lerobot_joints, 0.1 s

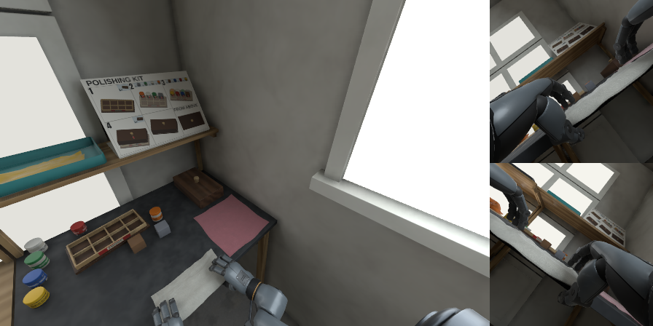R joints -12 20 -33 85 6 22 6, 503 -104 -1, 66 39 -65, 56 32 76, 56, tips 17 10 124, 27 83 125, 6 83 125, -16 83 121. L joints 16 28 -87 77 -67 -86 127, 445 69 -1, 75 14 -65, -64 -10 -76, 56, tips 17 -11 123, 27 -83 124, 6 -83 124, -16 -83 121. Torso joints 725. Base. Head -25 32. Camera 131 -38 721, 77 -36 -53, -42 -91 0
{"right_j1.pos": -11.8, "right_j2.pos": 20.2, "right_j3.pos": -32.6, "right_j4.pos": 84.8, "right_j5.pos": 5.5, "right_j6.pos": 22.5, "right_j7.pos": 6.2, "right_grip.pos": 58, "right_thumb_x.pos": 16.6, "right_thumb_y.pos": 10.2, "right_thumb_z.pos": 123.9, "right_index_x.pos": 26.8, "right_index_y.pos": 82.6, "right_index_z.pos": 124.8, "right_middle_x.pos": 5.6, "right_middle_y.pos": 83.2, "right_middle_z.pos": 124.6, "right_ring_x.pos": -15.8, "right_ring_y.pos": 82.7, "right_ring_z.pos": 120.7, "left_j1.pos": 16.0, "left_j2.pos": 27.6, "left_j3.pos": -86.5, "left_j4.pos": 77.0, "left_j5.pos": -67.0, "left_j6.pos": -86.3, "left_j7.pos": 127.4, "left_grip.pos": 58, "left_thumb_x.pos": 16.8, "left_thumb_y.pos": -10.8, "left_thumb_z.pos": 123.3, "left_index_x.pos": 26.8, "left_index_y.pos": -82.8, "left_index_z.pos": 124.4, "left_middle_x.pos": 5.6, "left_middle_y.pos": -83.3, "left_middle_z.pos": 124.1, "left_ring_x.pos": -15.8, "left_ring_y.pos": -83.4, "left_ring_z.pos": 121.4, "t1.pos": 724.6, "forward.pos": 0.0, "left.pos": 0.0, "turn_left.pos": 0.0, "pan.pos": -25.1, "tilt.pos": 32.0}

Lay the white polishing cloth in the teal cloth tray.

{"right_j1.pos": -12.1, "right_j2.pos": 20.3, "right_j3.pos": -32.5, "right_j4.pos": 85.2, "right_j5.pos": 5.4, "right_j6.pos": 22.3, "right_j7.pos": 6.2, "right_grip.pos": 53, "right_thumb_x.pos": 16.6, "right_thumb_y.pos": 14.2, "right_thumb_z.pos": 123.9, "right_index_x.pos": 26.8, "right_index_y.pos": 79.6, "right_index_z.pos": 124.8, "right_middle_x.pos": 5.6, "right_middle_y.pos": 80.2, "right_middle_z.pos": 124.5, "right_ring_x.pos": -15.8, "right_ring_y.pos": 79.8, "right_ring_z.pos": 120.7, "left_j1.pos": 15.9, "left_j2.pos": 27.6, "left_j3.pos": -86.6, "left_j4.pos": 77.1, "left_j5.pos": -67.0, "left_j6.pos": -86.4, "left_j7.pos": 127.4, "left_grip.pos": 54, "left_thumb_x.pos": 16.8, "left_thumb_y.pos": -13.8, "left_thumb_z.pos": 123.3, "left_index_x.pos": 26.8, "left_index_y.pos": -79.8, "left_index_z.pos": 124.4, "left_middle_x.pos": 5.6, "left_middle_y.pos": -81.3, "left_middle_z.pos": 124.1, "left_ring_x.pos": -15.9, "left_ring_y.pos": -80.4, "left_ring_z.pos": 121.4, "t1.pos": 724.6, "forward.pos": 0.1, "left.pos": 0.0, "turn_left.pos": 0.0, "pan.pos": -25.1, "tilt.pos": 32.0}
